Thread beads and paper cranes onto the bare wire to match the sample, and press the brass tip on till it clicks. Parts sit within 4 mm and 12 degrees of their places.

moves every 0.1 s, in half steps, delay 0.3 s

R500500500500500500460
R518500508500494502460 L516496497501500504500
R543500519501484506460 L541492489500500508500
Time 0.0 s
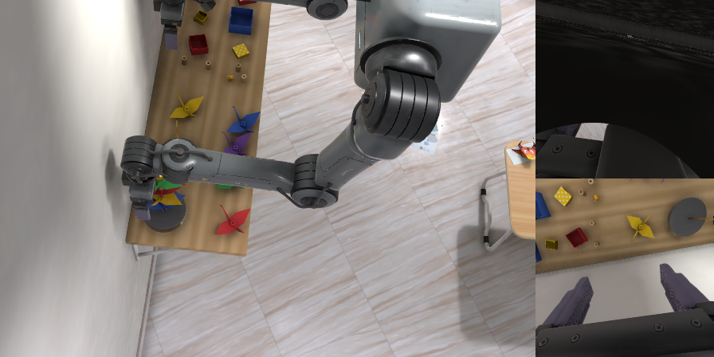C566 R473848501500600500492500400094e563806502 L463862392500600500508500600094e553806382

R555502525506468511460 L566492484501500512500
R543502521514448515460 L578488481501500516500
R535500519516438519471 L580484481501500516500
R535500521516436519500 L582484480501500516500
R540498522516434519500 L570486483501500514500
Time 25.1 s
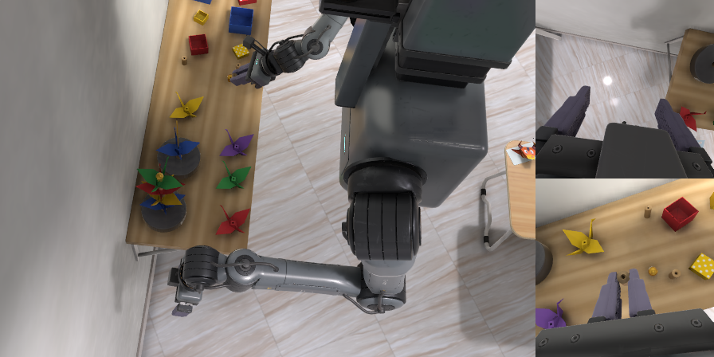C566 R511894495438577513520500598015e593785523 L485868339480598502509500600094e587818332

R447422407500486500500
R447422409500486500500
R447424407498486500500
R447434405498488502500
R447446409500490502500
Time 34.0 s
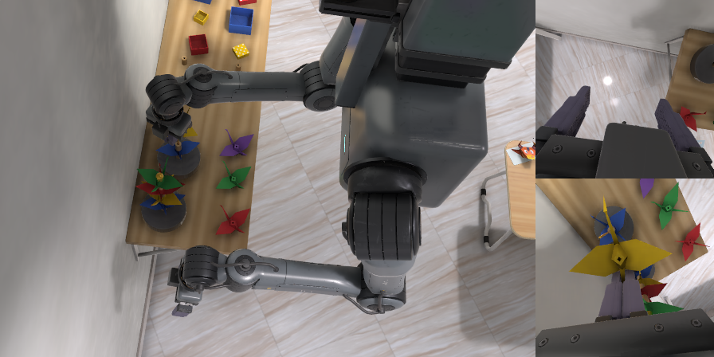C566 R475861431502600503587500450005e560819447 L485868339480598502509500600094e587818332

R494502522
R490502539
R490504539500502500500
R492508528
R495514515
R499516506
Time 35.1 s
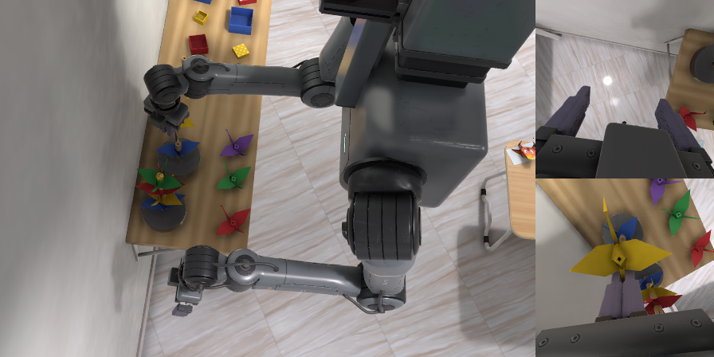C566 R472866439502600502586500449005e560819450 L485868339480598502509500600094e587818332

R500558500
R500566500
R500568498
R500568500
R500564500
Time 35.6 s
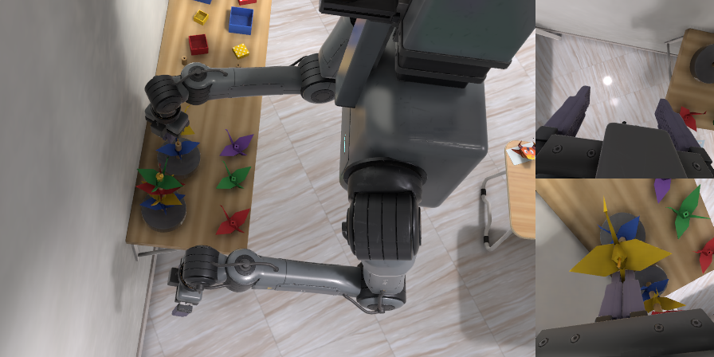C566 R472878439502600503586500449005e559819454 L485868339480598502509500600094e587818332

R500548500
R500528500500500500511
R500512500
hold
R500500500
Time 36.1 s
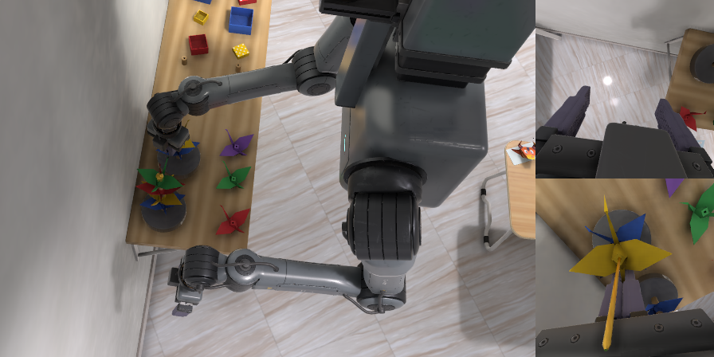C566 R472895439502600503586500449005e556818457 L485868339480598502509500600094e587818332

hold
hold
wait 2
R500466500
R500428500500500500516
R500398498
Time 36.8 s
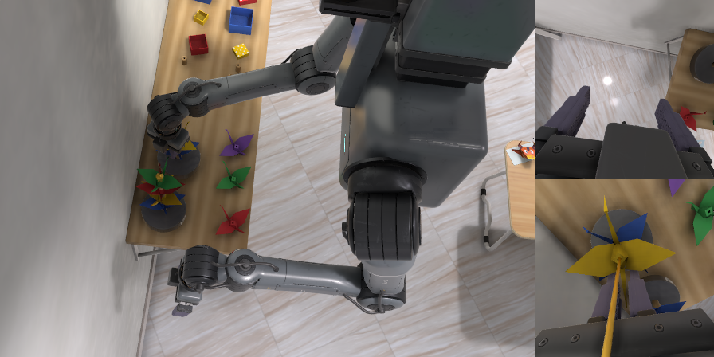C566 R472896439502600503586500449016e556818457 L485868339480598502509500600094e587818332

R500382500500500500500
R502376508
R503386522502496500500
R505434552510474506500
R508488582515452513500
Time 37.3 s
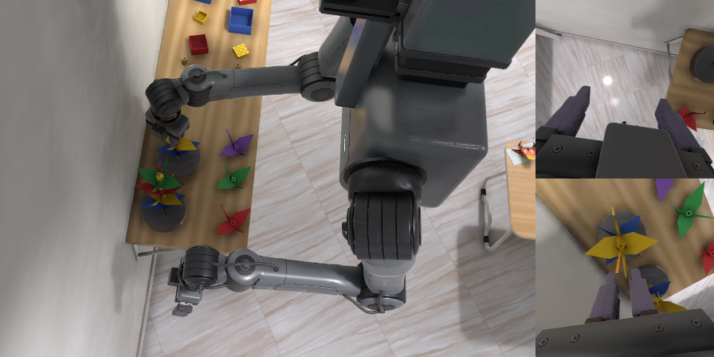C566 R472871439501600502586500449032e560819450 L485868339480598502509500600094e587818332

R514530603519440514500
R512552612520438516500
R512562612518440517500
R512564610518444517500
R511568606519446514500e541454659
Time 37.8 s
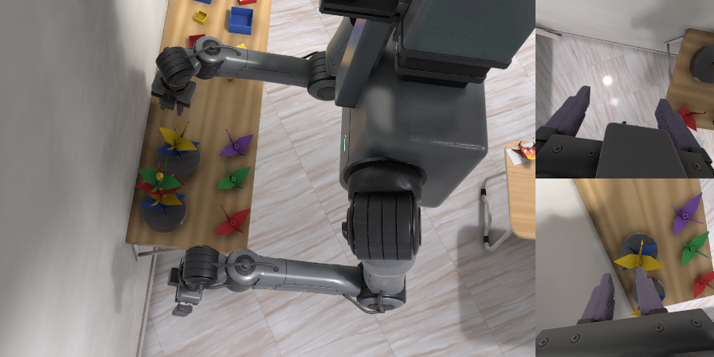C566 R475864458489599512598513485032e569820463 L485868339480598502509500600094e587818332

R510572604523446511500e526434658
R512574602527446511500e510422639
R514576601533448509500e497426609
R512580602535450509500e487444572
R512580600535452509500e484466540
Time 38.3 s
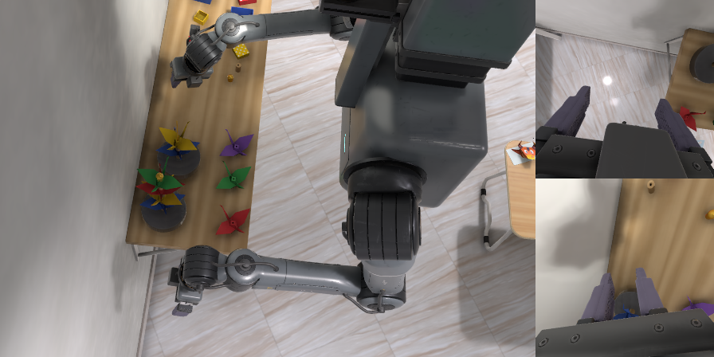C566 R478883488468593520589522540032e578806503 L485868339480598502509500600094e587818332

R511578598533452509500e483484516
R510574592531456510500
R508558572524466509500
R504542546518476506500
R501522522511488502500
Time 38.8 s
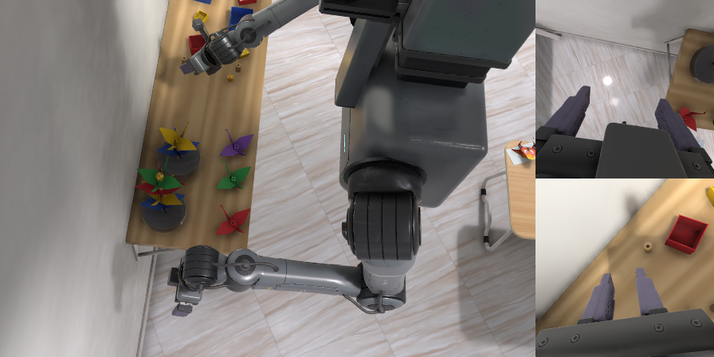C566 R481904515450582528558508581032e573798513 L485868339480598502509500600094e587818332

R499506506504496501500
hold
hold
R487518507
R474536512
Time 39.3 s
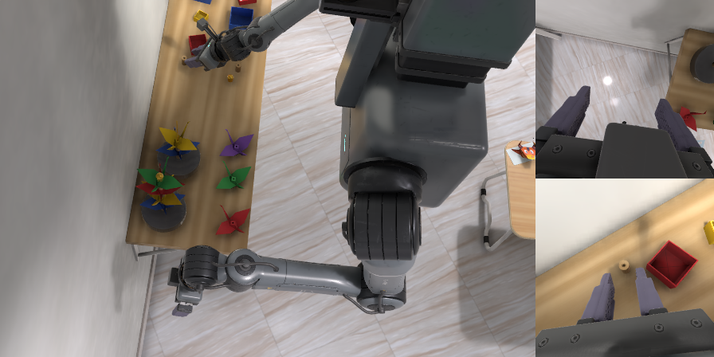C566 R482912524442576529545500589032e571800511 L485868339480598502509500600094e587818332

R471534508
R481524506500502498480
R491514506
R495506503500500500500
hold
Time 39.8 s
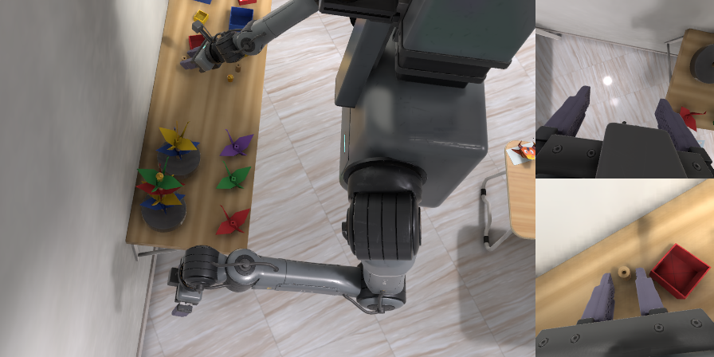C566 R477918526442577529545500589032e563804503 L485868338479598502509500600094e587818332

R500502502
hold
hold
hold
hold
R501466496
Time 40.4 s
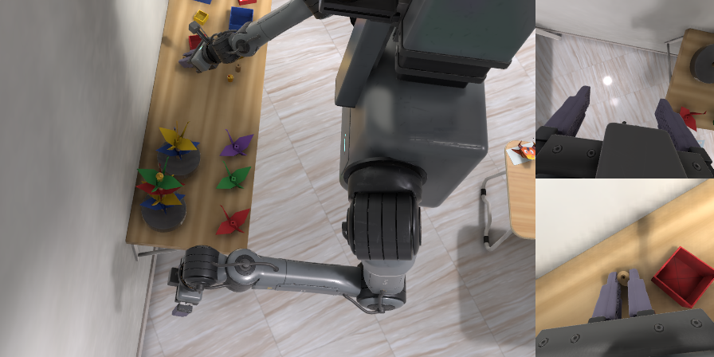C566 R476919527443577529545500589015e562805502 L485868339480598502509500600094e587818332

R502430483
R506414454500490498500
R506414415498482498500
R508418394498478498500
R509420390500478498500
R508422388500478500500
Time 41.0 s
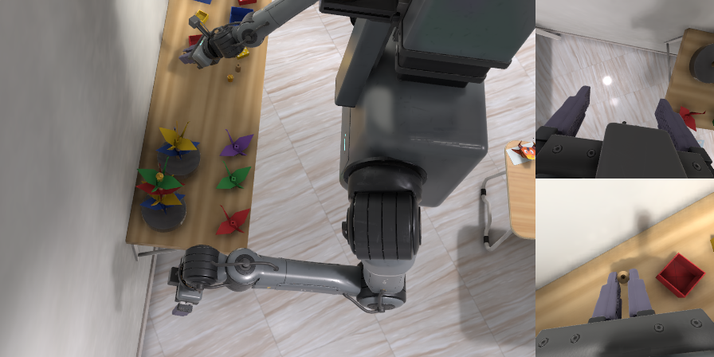C566 R477902517442577525539500592015e572795516 L485868339480598502509500600094e587818332

R508424388498478500500
R508422388498478500500
R507422390500478500500
R509422390500478502500
R508424388500478502500
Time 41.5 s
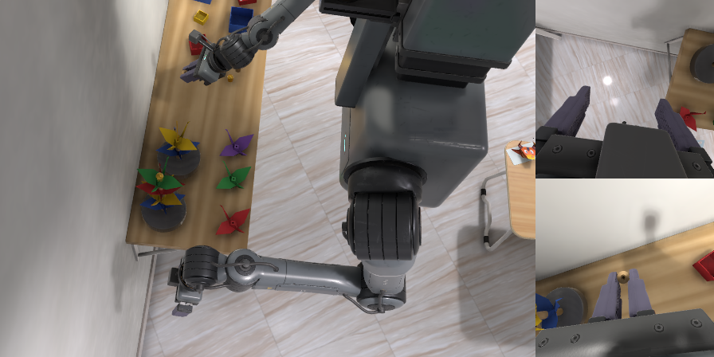C566 R480881486438578512520500598015e575787523 L485868339480598502509500600094e587818332

R508432388498480502500
R508444388498484502500
R508466406500490502500e488540466
R506486433
R504496464
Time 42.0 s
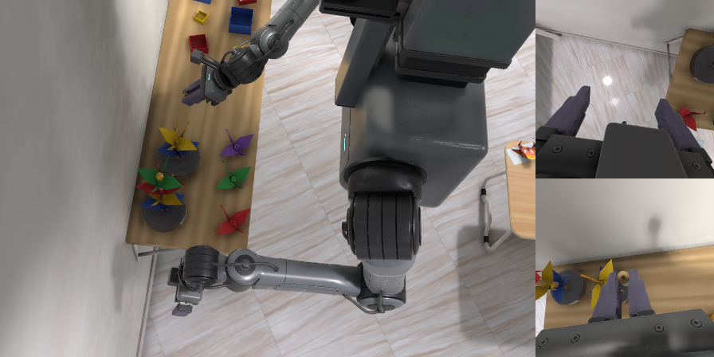C566 R482861456436577500501500600015e573790521 L485868339480598502509500600094e587818332

hold
hold
hold
R478504501
R461506500
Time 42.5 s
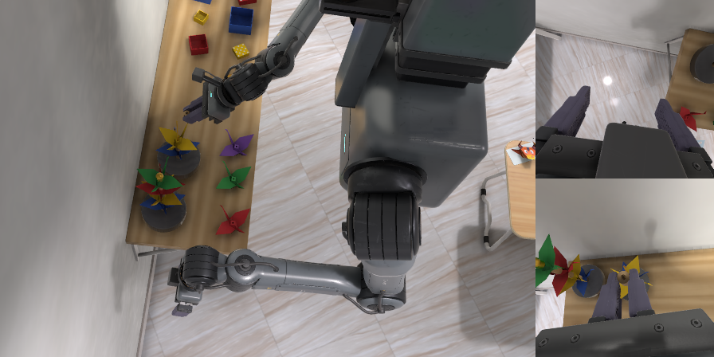C566 R483859446436577499499500600015e571795516 L485868339480598502509500600094e587818332

R467508497
R483512498
R494516499
R498518500
R500522500
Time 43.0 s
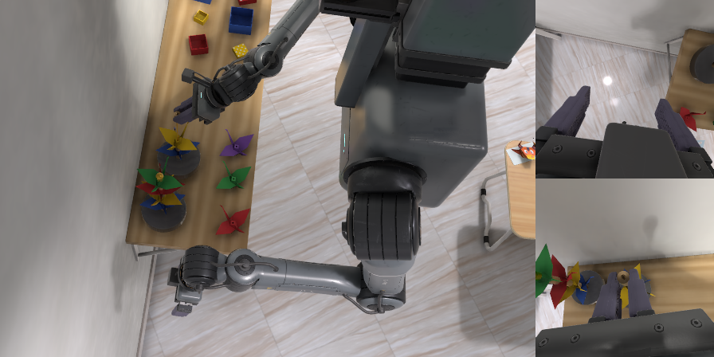C566 R477861446436577500499500600015e569797513 L485868339480598502509500600094e587818332

R500528500
R500532500
R500540500
R498554500
R498564500
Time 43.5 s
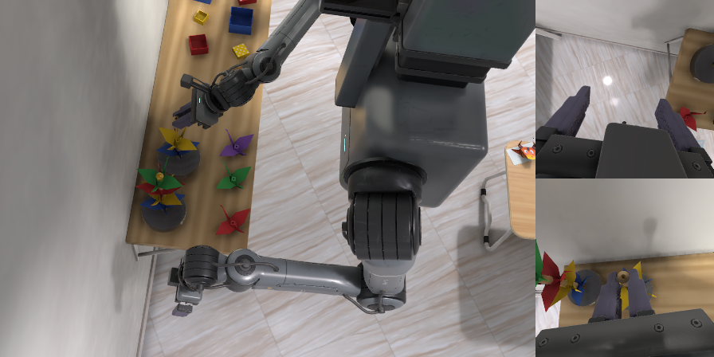C566 R477868446436577499499500600015e568799512 L485868339480598502509500600094e587818332

R500568500
R500564500
R500548500
R500530500500500500513
R500514500
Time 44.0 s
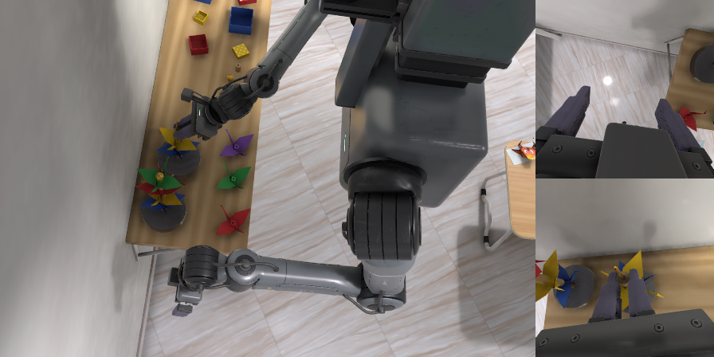C566 R476885446436576499499500600015e567804506 L485868339480598502509500600094e587818332

hold
hold
hold
hold
R520478498
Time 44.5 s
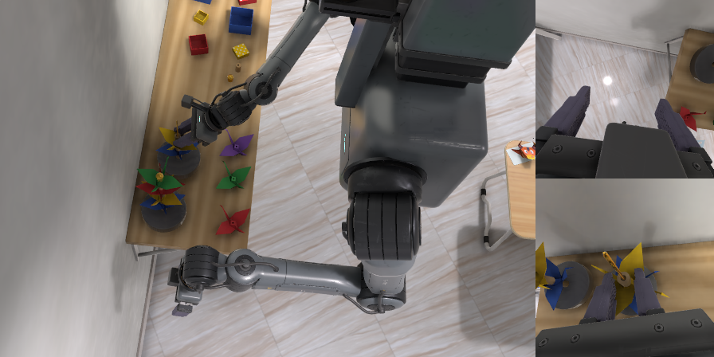C566 R476889446436576499499500600028e567805504 L485868339480598502509500600094e587818332

R543460491497504497489
R561476460490516484500
R565500424484530473500e526536451
R567516403481538469500e527552425
R570526401481538467500
R568534407483534469500
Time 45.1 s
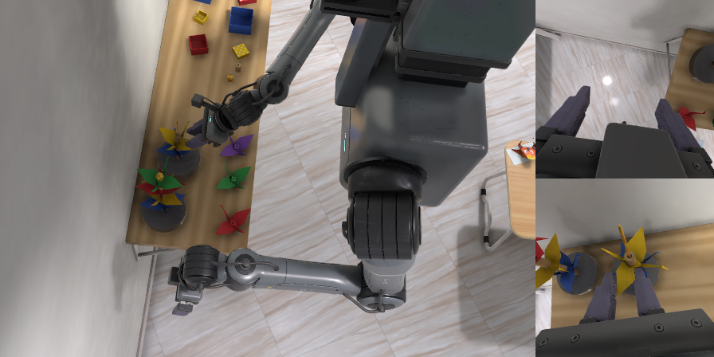C566 R488884438444583501512507599028e572807502 L485868339480598502509500600094e587818332

R564542410485534470500
R564548408489540470500
R564552410491544467500
R563552415493542467500
R559552422494538471500
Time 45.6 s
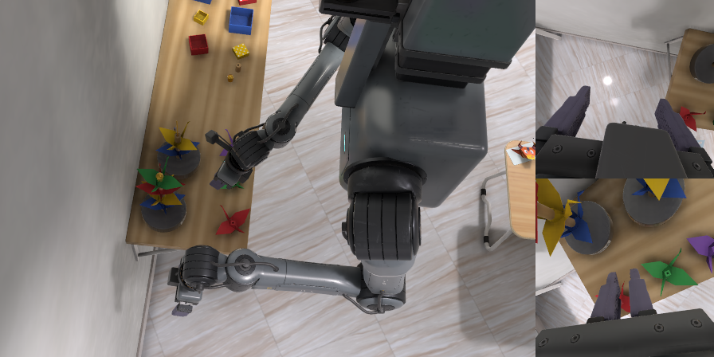C566 R507895412472596503549512586017e577818477 L485868339480598502509500600094e587819332

R544540439495530479500
R530528459497520484500
R516514480
R505504495500502498500
Re503498493
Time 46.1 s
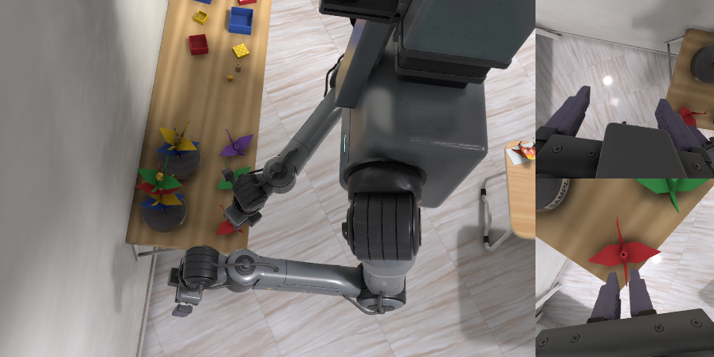C566 R520907393497600502575501566017e581821452 L485868339480598502509500600094e587819332

hold
hold
R498522500
R498544500
R498550498
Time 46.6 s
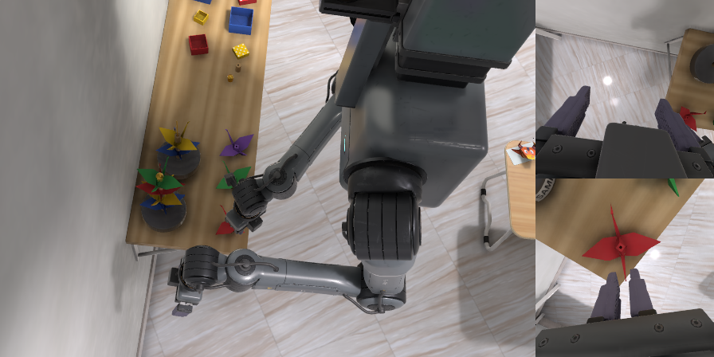C566 R521907392498600502576500565017e581821450 L485868339480598502509500600094e587818332

R500546498500500502500
R500536500
R500526500500500500489
R500516500
R500506500
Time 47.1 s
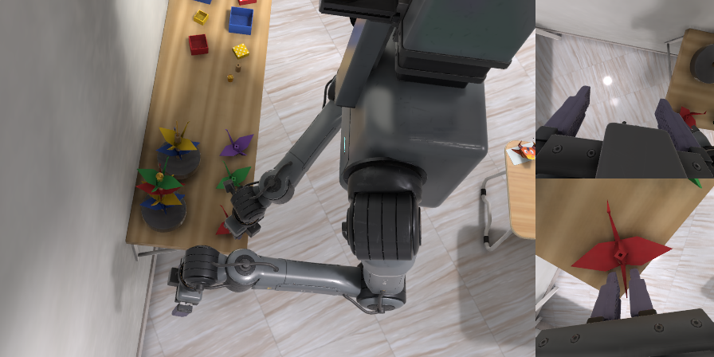C566 R521919392497600503576500565017e579820445 L485868339480598502509500600094e587818332

hold
hold
hold
hold
hold
